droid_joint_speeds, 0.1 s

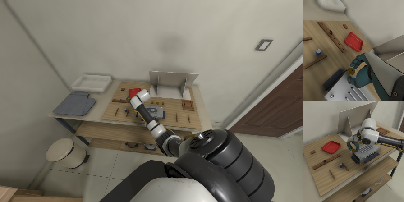R joints 23 11 82 -5 -70 26, 558 -349 80, 0 1 -100, 89 -45 -1, 31, tips 15 24 124, 24 70 126, 6 70 125, -10 39 64, -21 39 59. Torso joints 414. Base. Head -39 45. Camera 57 -55 719, 54 -44 -72, -63 -78 0

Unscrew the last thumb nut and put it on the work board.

[0.45, -0.35, -0.81, -1.16, -0.58, 1.99, 0.67, 0.000, 0.000, 0.000, 0.000, 0.000, 0.000, 0.000, 0.000, 0.000, 0.000, 0.012, -0.005, 0.000, 0.000, 0.000, 0.000, 0.000, 0.000, 0.00, 0.00, 0.00]
